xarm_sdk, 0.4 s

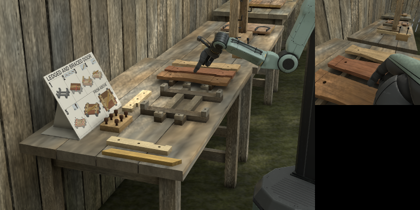R 329 -535 116, 25 -47 -85, -87 -49 2, 48, tips 19 11 149, 19 103 150, 8 52 89, -13 49 80. Base. Camera 2256 1099 870, -66 -66 -36, -71 71 -1
arm.set_servo_cartesian([328.5, -535.0, 115.9, 178.8, -32.2, -60.2])
arm.set_gripper_position(353)
arm.move_thumb(19.2, 10.6, 149.1)
arm.move_index(19.3, 102.7, 150.4)
arm.move_middle(7.9, 52.3, 89.5)
arm.move_ring(-13.5, 48.6, 79.8)
base.move(0.0, 0.0, 0.0)

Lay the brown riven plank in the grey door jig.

arm.set_servo_cartesian([306.0, -573.8, 79.3, 180.0, -33.3, -69.5])
arm.set_gripper_position(487)
arm.move_thumb(19.3, -1.8, 149.1)
arm.move_index(19.5, 114.3, 150.5)
arm.move_middle(7.9, 52.5, 89.3)
arm.move_ring(-13.5, 48.5, 79.4)
